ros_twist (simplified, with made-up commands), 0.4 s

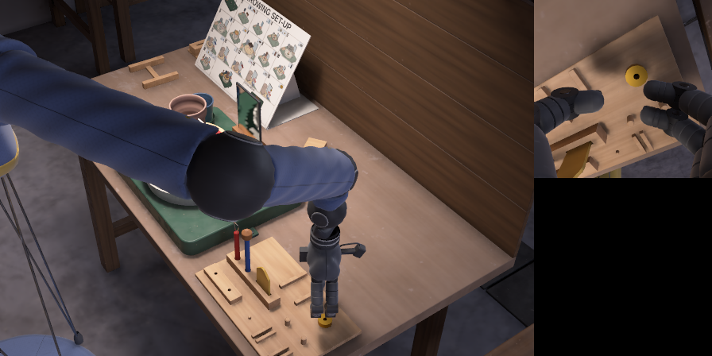R 619 -584 834, -1 0 -100, -52 -85 1, 39, tips 0 -31 159, 15 30 160, -15 30 160. Base. Camera -58 -1430 2106, 41 64 -65, 84 -54 0

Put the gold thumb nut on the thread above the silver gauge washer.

twist: {linear: {x: 0.001, y: -0.041, z: -0.042}, angular: {x: 0.00, y: 0.01, z: 0.09}}
gripper: {position: 0.038}
thumb: {thumb_x: 0.000, thumb_y: 0.000, thumb_z: 0.000}
index: {index_x: 0.000, index_y: 0.000, index_z: 0.000}
middle: {middle_x: 0.000, middle_y: 0.000, middle_z: 0.000}
cmd_vel: {linear: {x: 0.000, y: 0.000}, angular: {z: 0.000}}
